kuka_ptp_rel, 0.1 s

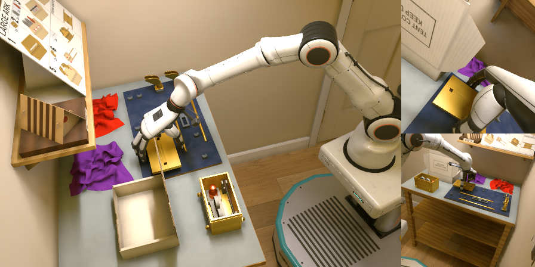R joints 36 36 85 25 33 -60, 691 -364 48, 0 0 -100, 98 -17 0, 117, tips 22 -3 177, 34 136 178, 9 136 178, -14 57 94, -31 55 85. Torso joints 459. Camera 885 507 1136, -25 -61 -76, -89 44 -6

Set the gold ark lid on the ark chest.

GRIP(113.1)
SET_thumb({thumb_x -0.1, thumb_y 4.3, thumb_z 0.0})
SET_index({index_x 0.0, index_y -3.9, index_z 0.1})
SET_middle({middle_x 0.0, middle_y -5.0, middle_z -0.8})
